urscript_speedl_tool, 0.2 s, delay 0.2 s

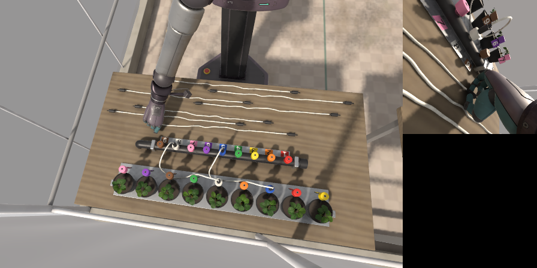R -257 909 351, -37 93 4, -10 0 -99, 0, tips 18 38 105, 19 58 107, 7 44 64, -10 41 57, -22 41 52. Base. Camera 909, -7 95 32, 100 7 0

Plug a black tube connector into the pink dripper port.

speedl(in_tool([0.016, 0.020, -0.045, -0.10, 0.21, 0.23]), a=5)
rq_move(255)
set_thumb([-0.010, -0.036, 0.036])
set_index([-0.012, 0.030, 0.036])
set_middle([0.000, 0.003, -0.007])
set_ring([-0.005, 0.004, -0.007])
set_little([-0.001, 0.005, -0.010])
set_base([0.000, 0.000, 0.00])
